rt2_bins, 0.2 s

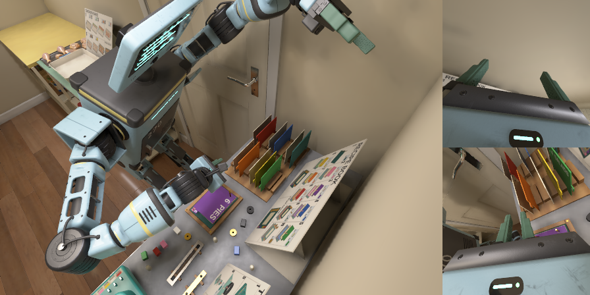R 441 -95 163, 2 83 -56, 83 -33 -45, 18. L 734 3 587, 77 -54 -34, -32 -78 54, 110. Base. Camera 711 -472 811, -36 53 -77, 89 44 -12

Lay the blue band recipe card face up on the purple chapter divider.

0 130 150 122 123 99 133 213 128 128 128 128 128 128 0 128 128 128
